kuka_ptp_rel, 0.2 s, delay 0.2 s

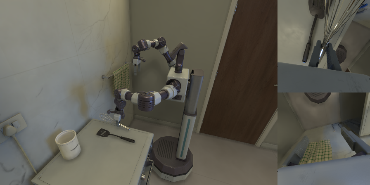R joints 148 -1 -114 80 -80 61 163, 445 3 1238, 0 0 -100, 0 100 0, 104. L joints 127 71 -131 106 -75 3 -52, 449 468 941, 16 3 -99, 10 -99 -2, 18. Torso joints 700. Camera 15 1168 1683, 30 -83 -48, -94 -33 -1

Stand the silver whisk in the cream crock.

R: PTP_REL {A1 0.01, A2 0.04, A3 0.05, A4 0.06, A5 0.00, A6 -0.03, A7 0.03}
L: PTP_REL {A1 2.48, A2 3.26, A3 2.80, A4 -2.19, A5 1.51, A6 -5.57, A7 -1.74}
L: GRIP(1.1)
